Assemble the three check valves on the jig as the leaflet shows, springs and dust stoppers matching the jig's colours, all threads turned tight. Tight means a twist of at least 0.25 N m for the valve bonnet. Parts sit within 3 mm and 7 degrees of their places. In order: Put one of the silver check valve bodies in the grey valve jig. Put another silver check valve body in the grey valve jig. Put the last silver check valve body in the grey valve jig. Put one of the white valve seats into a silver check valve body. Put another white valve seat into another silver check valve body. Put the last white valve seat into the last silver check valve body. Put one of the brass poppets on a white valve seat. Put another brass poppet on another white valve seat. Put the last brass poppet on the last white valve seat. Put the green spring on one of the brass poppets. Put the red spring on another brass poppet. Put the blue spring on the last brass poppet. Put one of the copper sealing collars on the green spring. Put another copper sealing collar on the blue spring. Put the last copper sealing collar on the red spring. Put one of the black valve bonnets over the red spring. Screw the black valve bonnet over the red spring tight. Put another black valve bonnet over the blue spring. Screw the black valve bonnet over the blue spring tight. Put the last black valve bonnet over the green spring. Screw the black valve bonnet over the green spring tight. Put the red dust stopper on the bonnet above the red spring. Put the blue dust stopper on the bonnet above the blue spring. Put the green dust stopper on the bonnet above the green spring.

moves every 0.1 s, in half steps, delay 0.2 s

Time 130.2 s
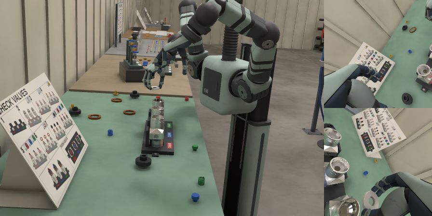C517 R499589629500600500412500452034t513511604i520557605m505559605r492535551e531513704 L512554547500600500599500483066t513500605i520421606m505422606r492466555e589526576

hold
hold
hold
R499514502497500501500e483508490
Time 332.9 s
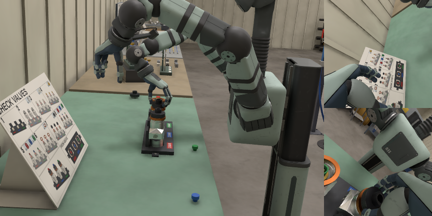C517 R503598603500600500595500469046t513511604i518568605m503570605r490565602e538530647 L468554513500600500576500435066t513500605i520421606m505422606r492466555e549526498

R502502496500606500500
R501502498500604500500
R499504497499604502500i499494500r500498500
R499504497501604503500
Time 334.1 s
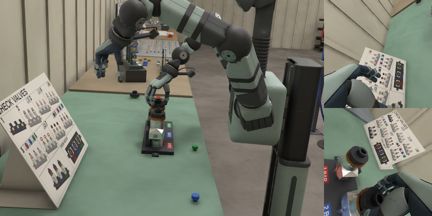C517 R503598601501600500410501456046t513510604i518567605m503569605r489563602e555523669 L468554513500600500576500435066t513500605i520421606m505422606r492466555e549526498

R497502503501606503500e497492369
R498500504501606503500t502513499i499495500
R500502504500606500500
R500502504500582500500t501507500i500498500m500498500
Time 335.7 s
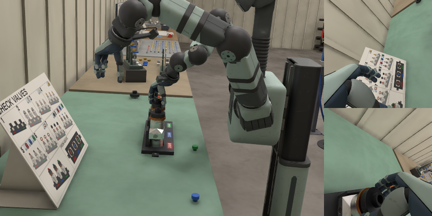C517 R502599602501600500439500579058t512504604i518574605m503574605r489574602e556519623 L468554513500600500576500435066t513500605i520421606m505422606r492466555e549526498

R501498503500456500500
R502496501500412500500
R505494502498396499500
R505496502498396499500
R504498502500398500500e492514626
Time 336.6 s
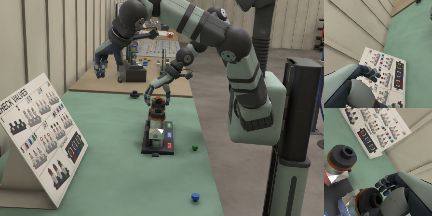C517 R502598601501600500405501469058t512504604i518574605m503574605r489574602e558519660 L468554513500600500576500435066t513500605i520421606m505422606r492466555e549526498

R505500504498396499500
R505500504498396499500
R503500503500396500500
R503500503500396500500
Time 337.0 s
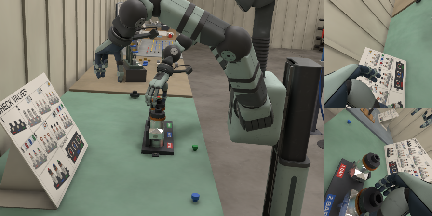C517 R503598602501600500455500411058t512504604i518574605m503574605r489574602e554530678 L468554513500600500576500435066t513500605i520421606m505422606r492466555e549526498

R503498503500396500500
R503498503500396500500
R503500503500396500500
R503500503500396500500
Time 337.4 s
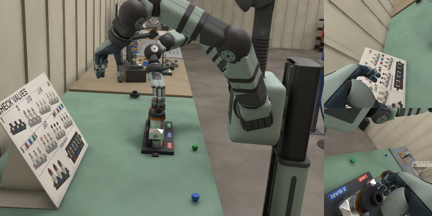C517 R503598603500600500532500405058t512504604i518574605m503574605r489574602e546533674 L468554513500600500576500435066t513500605i520421606m505422606r492466555e549526498

R503500503500396500500
R500498504500396500500
R500498504500402500500
R503498503503440499500
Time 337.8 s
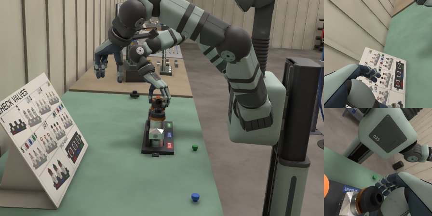C517 R503598603500600499590500456058t512504604i518574605m503574605r489574602e538531655 L468554513500600500576500435066t513500605i520421606m505422606r492466555e549526498

R503498503503480499500
R502500505500498500500
hold
Rt500503500i500499500m500498500r500499500
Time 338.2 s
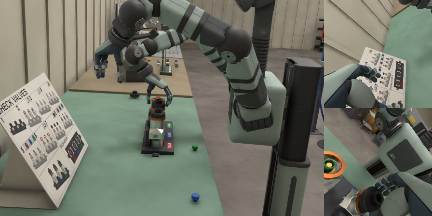C517 R503598603501600500600499492058t512504604i518574605m503574605r489574602e538530640 L468554513500600500576500435066t513500605i520421606m505422606r492466555e549526498

Rt500506500i500495500m500495500r500496500
hold
Rt500505500i500495500m500495500r500495500
Rt500505500i499500500m500501500r500495500
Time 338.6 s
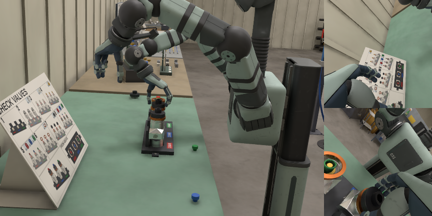C517 R502598603501600500600499492051t513508604i518571605m504572605r489572602e538530640 L468554513500600500576500435066t513500605i520421606m505422606r492466555e549526498

Rt500501500i500501500m500501500r500495500
Rt500504500i500498500m500498500
Rt501507500i500494500m500496500
R504498502500508500500t501511499i500492499m500495499
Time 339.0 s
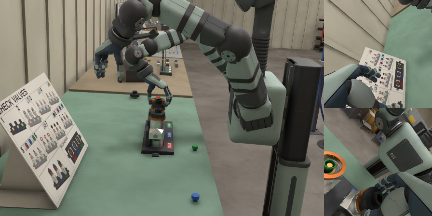C517 R502598604501600500600499492048t512510604i518571605m503572605r489566603e538530640 L468554513500600500576500435066t513500605i520421606m505422606r492466555e549526498

R504500502499544502500m500495499
R504502502499582502500t501511498i499493499m500494499r500498500
R504504502500600500500
R504504502500604500500t500511499i499492500e512520610
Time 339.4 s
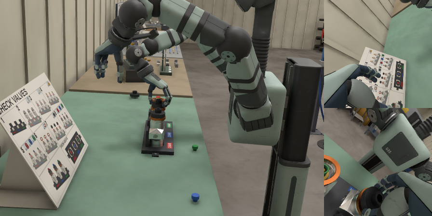C517 R503598603500600500595500469045t513512604i518569605m503570605r489565603e538530644 L468554513500600500576500435066t513500605i520421606m505422606r492466555e549526498

R503504499500604500500r500498499
R501504498500604500500
R501504498499606502500
R499504497499606502500
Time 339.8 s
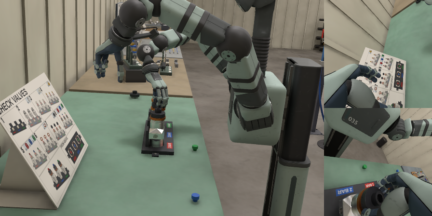C517 R504598603501600500546500411045t513512604i518569605m503570605r489564602e541533668 L468554513500600500576500435066t513500605i520421606m505422606r492466555e549526498

R499504497500604500500
R499504497502604501500
R496504498502606501500
R496504498499606502500e518458455
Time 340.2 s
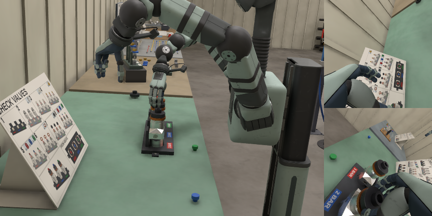C517 R504598602501600500468500405045t513511605i518568605m504569605r489563602e550534680 L468554513500600500576500435066t513500605i520421606m505422606r492466555e549526498

R496504498499604502500
R497504501502604501500
R497502501502604501500
R497502501502606501500t499513498i500495499m500497499
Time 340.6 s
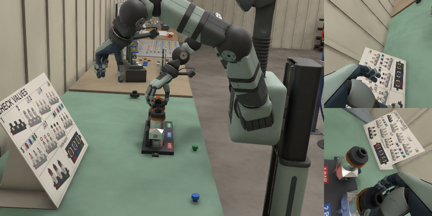C517 R503598601501600499410500456045t513510605i518567606m504569605r489563602e555524672 L468554513500600500576500435066t513500605i520421606m505422606r492466555e549526498

R497502503502606501500e500484367
R498502504501606503500
R499502506501606503500
R500502504502598501500t501510499i499497500m500498500
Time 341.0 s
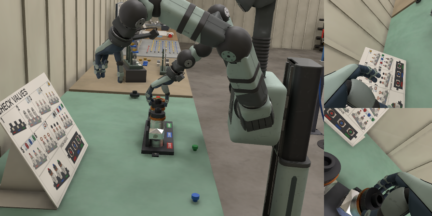C517 R502599601501600500406501533045t511510604i518567605m503569605r489563602e557516644 L468554513500600500576500435066t513500605i520421606m505422606r492466555e549526499

R501502503500562500500t501503500i500499500m500499500
Rt500499500i500501500m500500499r500501500
Rm500501500
Rt501499500i500501500r500501500
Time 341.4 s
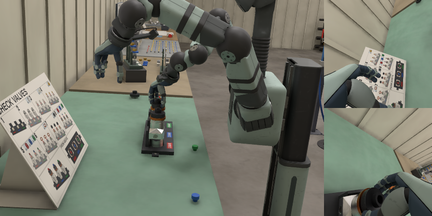C517 R502599601500600499438501579047t511509604i518568605m503569605r489563602e555519625 L468554513500600500576500435066t513500605i520421606m505422606r492466555e549526499

Ri500501500m500502500r500502500
Rt500498500i500503500m500503500r500503500
Rt501496500i500506500m500504500r500507500
Rr500509500
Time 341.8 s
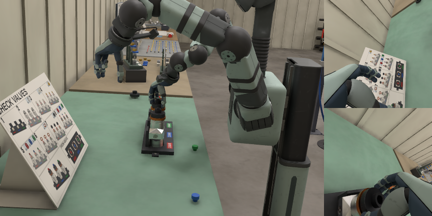C517 R502599602500600500438501579050t511507604i518569605m503571605r489565602e555520624 L468554513500600500576500435066t513500605i520421606m505422606r492466555e549526499

Rt501498500i499503500
Rt501500500
hold
hold
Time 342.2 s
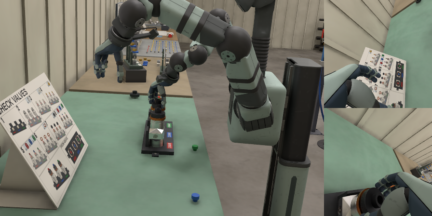C517 R502599602500600500438501579058t512504604i518574605m503574605r489574602e555520624 L468554513500600500576500435066t513500605i520421606m505422606r492466555e549526499

R504498502500456500500
R504496502500412500500
R505496502500398500500
R505498502500398500500e498498617
R504498500500396500500
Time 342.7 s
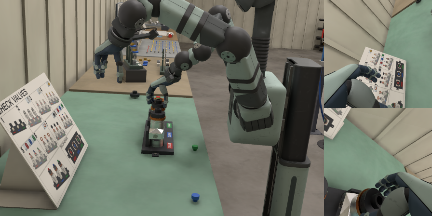C517 R502599601501600500411501546057t512504604i517574605m503574605r489574602e557517633 L468554513500600500576500435066t513500605i520421606m505422606r492466555e549526499

R504500500501396498500
R504500502501398498500
R505500502498396499500
R505500504498396499500
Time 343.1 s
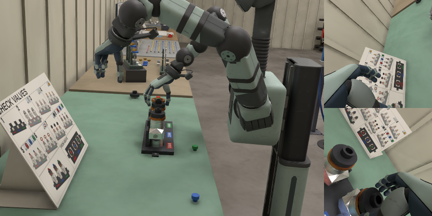C517 R503598601501600501405501470057t512504604i517574605m503574605r489574602e557519660 L468554513500600500576500435066t513500605i520421606m505422606r492466555e549526498

R505500504500396500500
R503498503500396500500e467544531
R503498503500396500500
R503500503500396500500
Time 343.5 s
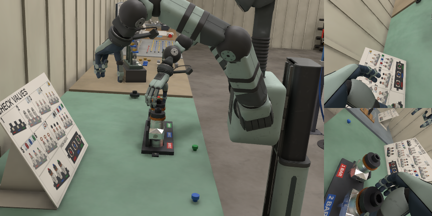C517 R503598602501600500454500411057t513504604i517574605m503574605r489574602e553530679 L468554513500600500576500435066t513500605i520421606m505422606r492466555e549526498

R503500503500396500500
R503500503500396500500
R503500503500396500500
R503500503500396500500
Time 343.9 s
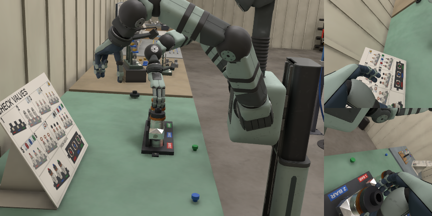C517 R503598603500600500531500405057t513504604i517574605m503574605r489574602e545534675 L468554513500600500576500435066t513500605i520421606m505422606r492466555e549526498

R503498503501396498500
R503498503501396498500
R500498504500404500500
R502498505500440500500
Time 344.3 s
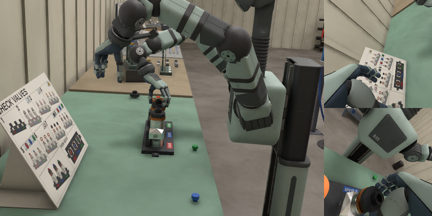C517 R503598603500600500590500456057t513504604i517574605m503574605r489574602e538531655 L468554513500600500576500435066t513500605i520421606m505422606r492466555e549526498

hold
R503500503500498500500
hold
Rt500503500i500498500m500498500r501498500
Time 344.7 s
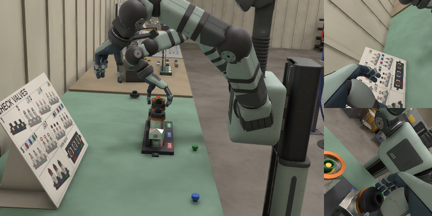C517 R503598603501600500600499491057t513504604i517574605m503574605r489574602e538530640 L468554513500600500576500435066t513500605i520421606m505422606r492466555e550526498

Rt500507500i500494500m500495500r501494500
hold
Rt500506500i500495500m500495500r500495500
Rt500501500i500499500m500500501r500495500
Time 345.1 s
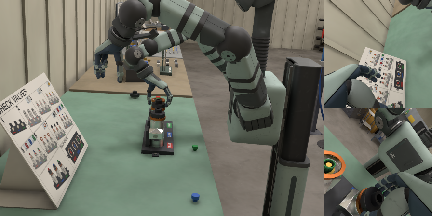C517 R503598603501600500600499491050t513508604i517571605m503571605r490571602e538530640 L468554513500600500576500435066t513500605i520421606m505422606r492466555e549526498

Rt500505500i500498500m500499500
Rt501509500i500495500m500498500
Rt501512499i500493500m500497499
R503500503500508500500
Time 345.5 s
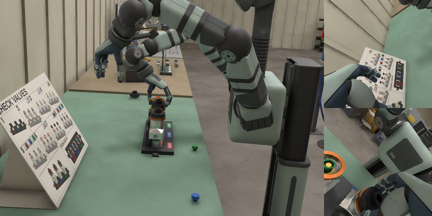C517 R503598603501600500600499491048t512510604i517569605m503570605r490565602e538530640 L468554513500600500576500435066t513500605i520421606m505422606r492466555e549526498

R504502502499544502500t501512498i500493499m500495499r500499500
R504504502499582502500t501512499
R504504502500600500500i499492499
R504504500500604500500e511524610
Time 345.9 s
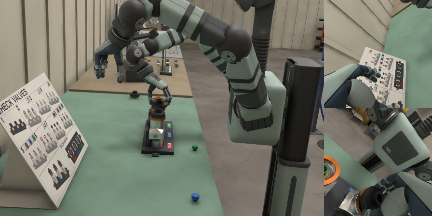C517 R503599603500600500595500468046t512511604i518569605m503570605r490565602e538530645 L468554513500600500576500435066t513500605i520421606m505422606r492466555e549526498

R503504499500606500500
R501504498500604500500
R501504498500604500500
R499504497499606502500
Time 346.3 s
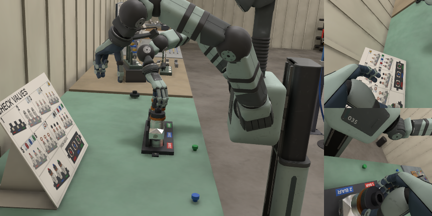C517 R503599603500600500545500411046t512511604i518569605m503570605r490564602e541534668 L468554513500600500576500435066t513500605i520421606m505422606r492466555e549526498

R499504497499606502500
R497504497500606500500
R497504497500604500500e523470484
R496504498501604503500
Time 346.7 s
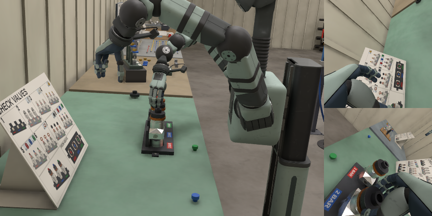C517 R504599602501600500468500405046t513511605i518568605m503569605r490564602e550534680 L468554513500600500576500435066t513500605i520421606m505422606r492466555e549526498

R496504498501606503500
R496502498501606503500
R496502500501604503500i500494500m500498500e507454381
R495502502499606502500
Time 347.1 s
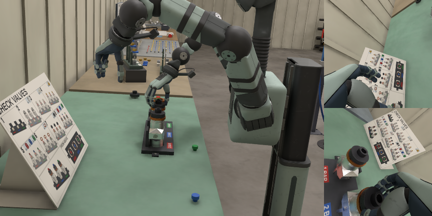C517 R503599601501600500410501456046t513510605i518568605m503569605r490564602e555525671 L468554513500600500576500435066t513500605i520421606m505422606r492466555e549526498

R495502502499606502500
R497502503501606503500
R497502503502606501500
R498502504502598501500t502510499i499496500
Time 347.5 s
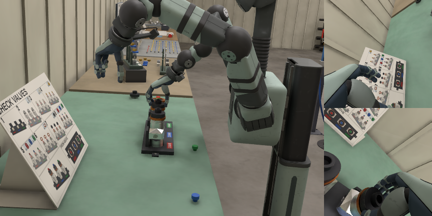C517 R502599601501600500406501533046t512509605i518567605m503569605r490564602e556517645 L468554513500600500576500435066t513500605i520421606m505422606r492466555e549526499

R501502503501560503500t501503500i500499500m500499500
R501502503499522502500t501500500i501500500m500500499
Rt501499500i500501500m500501500r500501500
Rt501499500i500501500r500502500
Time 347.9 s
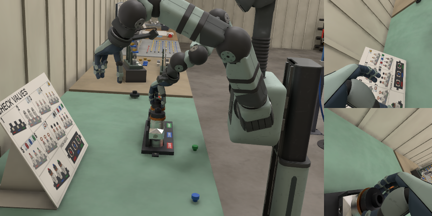C517 R502599601500600500438500578047t510509604i518568606m503569605r490564602e555520625 L468554513500600500576500435066t513500605i520421606m505422606r492466555e549526499

Ri500502500m500502500
Rt500498500i500503500m500503500r500504500
Rt500496500i500504500m500504500r500504500
Ri500504500r500504500
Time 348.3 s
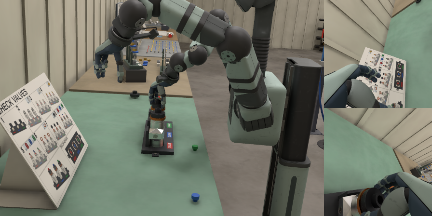C517 R502599602500600500439500579051t511507604i518569606m503571605r490566602e555520624 L468554513500600500576500435066t513500605i520421606m505422606r492466555e549526499

Rt501499500i500503500r500506500
hold
hold
R504498502500456500500
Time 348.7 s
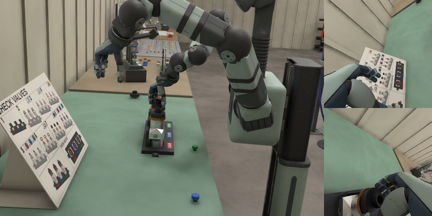C517 R502599602500600500439500579057t511504604i518573606m503574605r490572602e555520624 L468554513500600500576500435066t513500605i520421606m505422606r492466555e549526499

R504498502500412500500
R505496502500396500500
R505496502500396500500
R504498500500398500500
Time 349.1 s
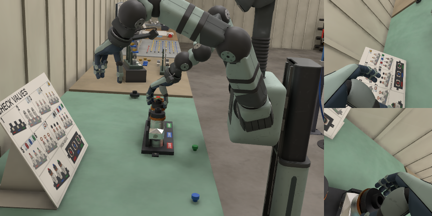C517 R502599601501600500411500546057t512504604i518574606m503574605r490574602e557517633 L468554513500600500576500435066t513500605i520421606m505422606r492466555e549526499

R504500500501398498500
R504500500501396498500
R505500504498396499500
R505500504498396499500
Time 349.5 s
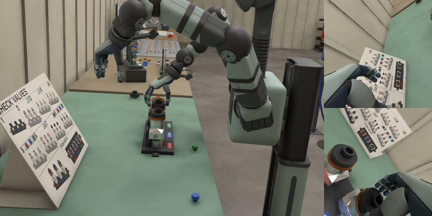C517 R503599601501600500405501470057t512504604i518574606m503574605r490574602e557519659 L468554513500600500576500435066t513500605i520421606m505422606r492466555e549526499

R505500504500396500500
R505500504500396500500e467544531
R503500503500396500500
R503500503500396500500
